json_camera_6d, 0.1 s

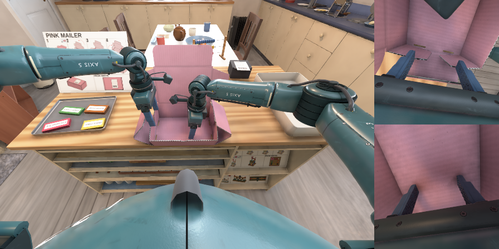R 16 17 601, -13 67 73, -1 -74 67, 76. L -130 -37 542, 11 69 71, 1 72 -70, 82. Base. Head 0 48. Camera 1274, 0 -67 -74
{"right": {"position": [0.016, 0.017, 0.601], "rotation": [-0.992, -0.076, -0.101, -0.012, -0.742, 0.671], "gripper": 0.076}, "left": {"position": [-0.130, -0.037, 0.542], "rotation": [0.994, -0.086, -0.071, 0.012, 0.718, -0.696], "gripper": 0.082}, "base": [0.000, 0.000, 0.000], "head": [-0.001, 0.839]}

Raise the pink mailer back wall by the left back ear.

{"right": {"position": [0.016, 0.023, 0.610], "rotation": [-0.992, -0.078, -0.103, -0.012, -0.738, 0.675], "gripper": 0.076}, "left": {"position": [-0.127, -0.027, 0.554], "rotation": [0.994, -0.079, -0.078, 0.004, 0.727, -0.687], "gripper": 0.080}, "base": [0.000, 0.000, 0.000], "head": [-0.001, 0.839]}
